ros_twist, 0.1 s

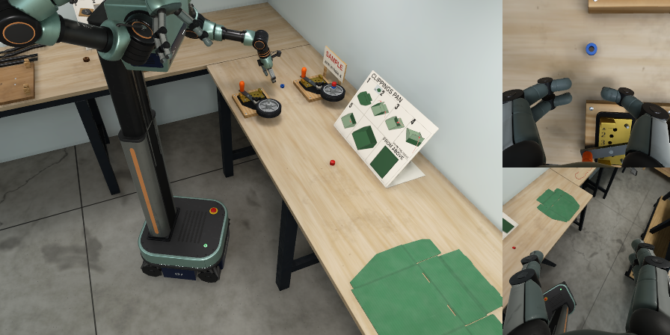R 277 -414 1570, 52 -44 -73, -47 -86 19, 126, tips 0 -75 146, 12 74 147, -12 74 147. L 425 480 929, 22 18 -96, 45 -89 -6, 38, tips 0 28 129, 12 -27 130, -12 -27 131. Base. Camera 530 -1246 2032, -8 70 -71, 99 12 0

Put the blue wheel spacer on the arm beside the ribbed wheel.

right_twist: {linear: {x: 0.000, y: 0.000, z: 0.000}, angular: {x: 0.00, y: 0.00, z: 0.00}}
right_gripper: {position: 0.126}
right_thumb: {thumb_x: 0.000, thumb_y: 0.000, thumb_z: 0.000}
right_index: {index_x: 0.000, index_y: 0.000, index_z: 0.000}
right_middle: {middle_x: 0.000, middle_y: 0.000, middle_z: 0.000}
left_twist: {linear: {x: 0.133, y: 0.065, z: -0.034}, angular: {x: -0.29, y: 0.46, z: -0.10}}
left_gripper: {position: 0.038}
left_thumb: {thumb_x: 0.000, thumb_y: 0.000, thumb_z: 0.000}
left_index: {index_x: 0.000, index_y: 0.000, index_z: 0.000}
left_middle: {middle_x: 0.000, middle_y: 0.000, middle_z: 0.000}
cmd_vel: {linear: {x: 0.000, y: 0.000}, angular: {z: 0.00}}
